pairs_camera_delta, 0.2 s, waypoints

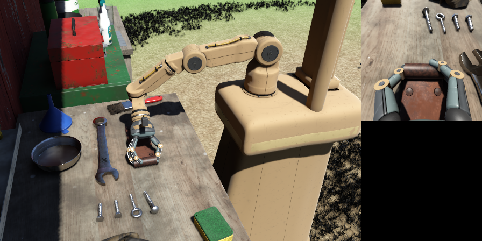R -105 123 1071, 17 95 -27, -95 8 -29, 44, tips 0 -31 121, 10 20 122, -10 35 122. Camera 1612, 0 -82 -57

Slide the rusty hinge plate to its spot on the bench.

position x=+2 y=+2 z=+1 rotation rx=+1.2 ry=-0.3 rz=-0.2 grip=+5 thumb thumb_x=+0 thumb_y=-2 thumb_z=+0 index index_x=+0 index_y=+3 index_z=+0 middle middle_x=+0 middle_y=+3 middle_z=+0
